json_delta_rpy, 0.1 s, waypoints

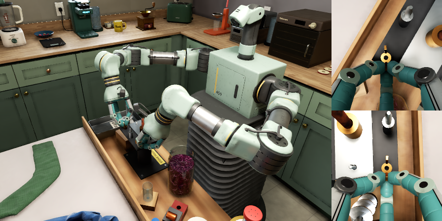R 553 -102 165, 2 47 -88, 85 -47 -23, 0, tips 0 -9 146, 7 4 146, -4 3 146. L 542 56 166, 24 -40 -88, -53 -82 23, 0, tips 0 8 147, 7 -6 147, -5 -3 145. Base. Camera 841 647 725, -46 -71 -54, -84 54 1

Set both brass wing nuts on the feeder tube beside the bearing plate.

{"right": {"position": {"x": 0.5, "y": 0.3, "z": 1.6}, "rotation": {"roll": 0.1, "pitch": 0.1, "yaw": -0.4}, "grip": 0.03, "thumb": {"thumb_x": 0.0, "thumb_y": -3.0, "thumb_z": 0.0}, "index": {"index_x": 2.0, "index_y": 1.0, "index_z": 0.0}, "middle": {"middle_x": -3.0, "middle_y": 2.0, "middle_z": 0.0}}, "left": {"position": {"x": -0.1, "y": -0.5, "z": 1.7}, "rotation": {"roll": -0.4, "pitch": 0.2, "yaw": 0.7}, "grip": 0.02, "thumb": {"thumb_x": 0.0, "thumb_y": 3.0, "thumb_z": 0.0}, "index": {"index_x": 2.0, "index_y": -1.0, "index_z": 0.0}, "middle": {"middle_x": -3.0, "middle_y": -1.0, "middle_z": 0.0}}, "base": {"forward": 0.7, "left": 0.4, "turn_left": 0.0}}
